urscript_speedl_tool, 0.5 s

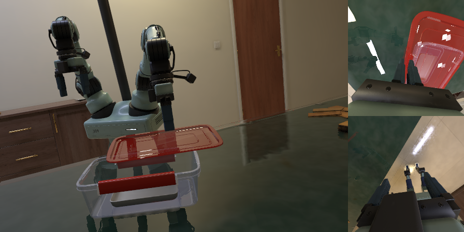R -381 68 1057, 0 100 0, -94 0 34, 94. L -39 188 814, 2 99 -15, 8 -15 -98, 12. Camera 330, -3 19 98, 99 13 0

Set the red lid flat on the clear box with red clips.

speedl(in_tool([0.000, 0.000, 0.000, 0.00, 0.00, 0.00]), a=5) # right
rq_move(0) # right
speedl(in_tool([-0.079, 0.025, 0.017, 0.01, -0.01, 0.08]), a=5) # left
rq_move(255) # left
